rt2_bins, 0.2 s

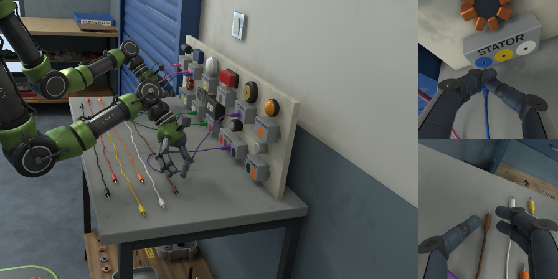R 544 -236 50, -6 -82 -57, -89 -21 40, 20, tips 0 -19 145, 12 18 147, -12 18 147. L 705 418 52, 82 9 -57, -18 -90 -40, 0, tips 0 3 142, 12 2 144, -12 -14 148. Base. Camera 229 -1190 580, 35 85 -39, 93 -34 9

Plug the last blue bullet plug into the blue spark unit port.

0 128 128 128 128 128 128 215 128 128 128 128 128 128 128 128 128 129 128 128 128 129 130 255 128 128 128 128 128 128 128 128 128 128 128 128
